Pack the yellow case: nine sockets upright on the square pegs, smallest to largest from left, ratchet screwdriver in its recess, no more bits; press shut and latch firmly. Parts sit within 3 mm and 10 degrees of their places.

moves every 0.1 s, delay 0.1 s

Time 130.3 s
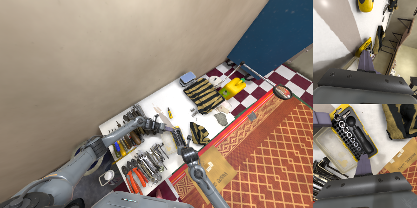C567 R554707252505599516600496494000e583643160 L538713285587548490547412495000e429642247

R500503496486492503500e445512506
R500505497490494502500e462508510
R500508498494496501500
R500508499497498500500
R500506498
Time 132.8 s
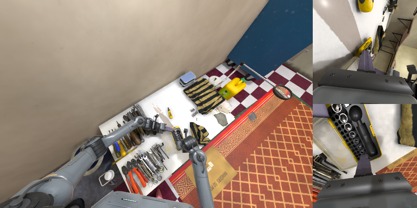C567 R553710255500600497600500505000e562649170 L538713285587548490547412495000e429642247

R497502508
R499505502
R500509496
R500512494
R500510494
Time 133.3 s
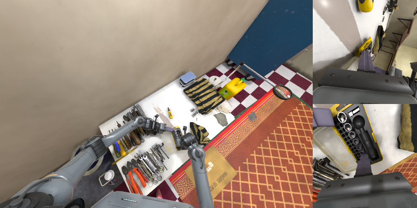C567 R552712258501600497600500505000e563649172 L538713285587548490547412495000e429642247

hold
hold
R499502498
R498495502
R497493507
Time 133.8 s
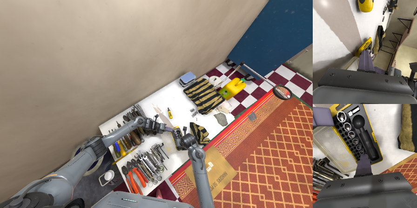C567 R552711258500600497600500505000e562650172 L538713285587548490547412495000e429642247

R496496510
R497501507
R498505501
R500510496
R500512495
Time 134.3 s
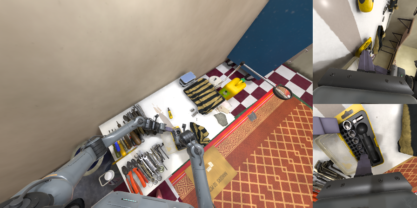C567 R551711262501600496600500505000e562650176 L538713285587548490547412495000e429642247

R500510495
hold
hold
R499502499
R498495502
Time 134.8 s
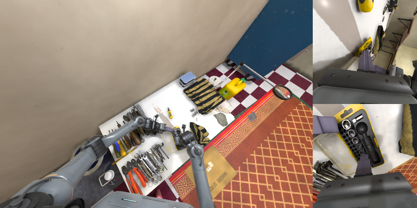C567 R551712262500600497600500505000e562650175 L538713285587548490547412495000e429642247

R497493508
R496496512
R497502507
R499505501
R500509496
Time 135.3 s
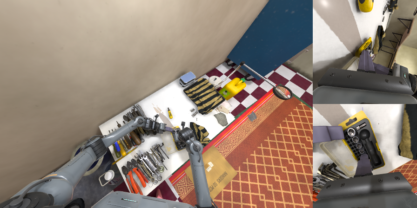C567 R549710266501600496600500505000e561651180 L538713285587548490547412495000e429642247

R500512494
R500510494
R500510494
hold
hold
R499502498
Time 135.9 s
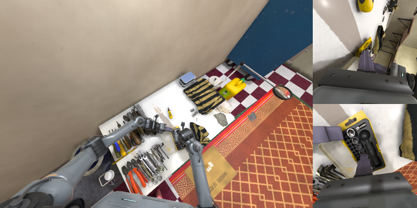C567 R549712266500600498600500505000e562651179 L538713285587548490547412495000e429642247

R498495502
R496493508
R496496511
R497502507
R498505501
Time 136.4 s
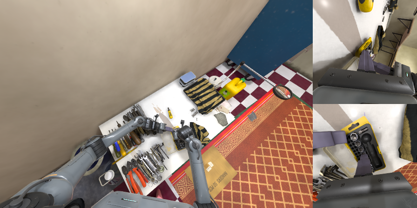C567 R548710270501600496600500505000e561651184 L538713285587548490547412495000e429642247

R500509497
R500512495
R500510495
hold
hold
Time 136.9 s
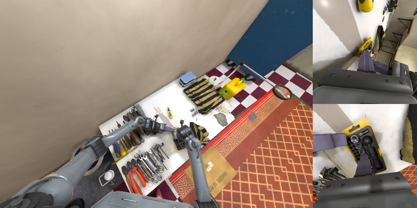C567 R548712270500600497600500505000e562651183 L538713285587548490547412495000e429642247

R499502499
R498495502
R496493509
R495496513
R497502508
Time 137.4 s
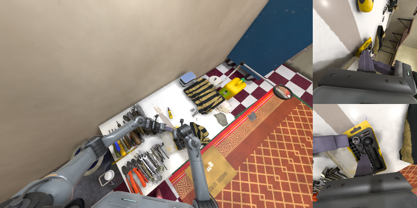C567 R547710273500600496600500505000e560652187 L538713285587548490547412495000e429642247

R499505501
R500509496
R500512494
R500510494
R500510494
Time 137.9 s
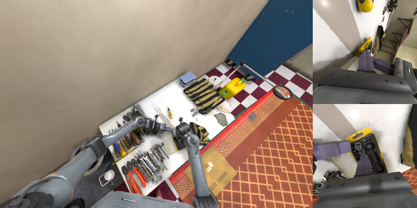C567 R547712274500600497600500505000e561652188 L538713285587548490547412495000e429642247

hold
hold
R499502498
R498495502
R496493508
R496496511
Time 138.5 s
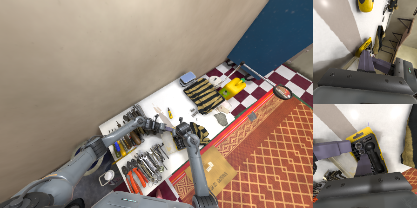C567 R546710275500600497600500505000e560652190 L538713285587548490547412495000e429642248

R497502508
R499505501
R500509496
R500512494
R500510495
